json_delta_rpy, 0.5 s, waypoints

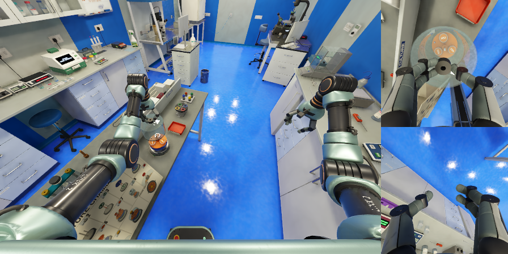R 564 -528 332, 8 -2 -100, 88 46 6, 45, tips 0 -31 146, 12 30 147, -12 31 147. L 656 229 289, 0 0 -100, -1 -100 0, 22, tips 0 20 145, 12 -20 146, -12 -19 146. Base. Head 0 48. Camera 135 -2 808, 67 0 -75, 0 -100 0

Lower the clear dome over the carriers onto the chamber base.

{"right": {"position": {"x": -0.3, "y": 0.1, "z": 0.2}, "thumb": {"thumb_x": 0.0, "thumb_y": 0.7, "thumb_z": 0.0}, "middle": {"middle_x": 0.0, "middle_y": -0.4, "middle_z": 0.0}}, "left": {"position": {"x": 2.7, "y": -3.6, "z": -100.6}, "grip": 0.06, "thumb": {"thumb_x": 0.0, "thumb_y": -13.1, "thumb_z": -5.0}, "index": {"index_x": 0.0, "index_y": 11.7, "index_z": -4.4}, "middle": {"middle_x": 0.0, "middle_y": 10.3, "middle_z": -3.2}}, "base": {"forward": 0.1, "left": 0.1, "turn_left": 0.0}, "head": {"pan": 0.2, "tilt": 0.0}}
